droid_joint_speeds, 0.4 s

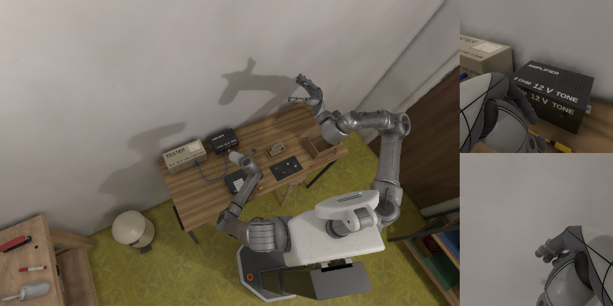R joints 86 49 -38 127 -154 83 -17, 595 20 735, 55 83 12, 83 -55 -5, 104, tips 9 -10 133, 25 112 135, 7 113 135, -11 113 131. L joints 15 19 -37 93 -22 -74 121, 655 208 68, 51 -27 -82, -46 -89 1, 9, tips 17 -33 122, 18 -69 123, 7 -46 79, -10 -43 71. Torso joints 895. Base. Camera -22 416 1521, 42 -10 -90, -16 -99 4

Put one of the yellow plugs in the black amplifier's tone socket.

[0.00, 0.00, 0.00, 0.00, 0.00, 0.00, 0.00, 0.00, 0.000, 0.000, 0.000, 0.000, 0.000, 0.000, 0.000, 0.000, 0.000, 0.000, 0.000, 0.000, 0.01, 0.02, -0.02, 0.01, 0.02, 0.02, -0.03, 0.92, 0.000, 0.000, 0.000, 0.000, 0.000, 0.000, 0.000, 0.000, 0.000, 0.000, 0.000, 0.000, -0.001, 0.000, 0.000, 0.000]
